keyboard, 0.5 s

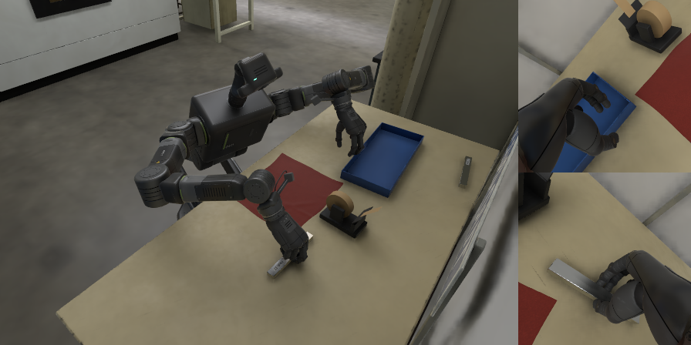R 92 777 583, 0 100 0, 76 0 -65, 16, tips 15 29 124, 23 60 126, 6 60 125, -10 40 61, -21 40 55. L 297 700 960, 0 100 0, -57 0 82, 42, tips 15 -18 124, 23 -75 125, 6 -75 125, -10 -40 66, -22 -39 60. Base. Camera 1592, 0 64 76, 100 0 0

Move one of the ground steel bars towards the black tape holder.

R> a35 r53 w34 e4 x15 ring 0 1 -3 little -1 0 -2 L> s1
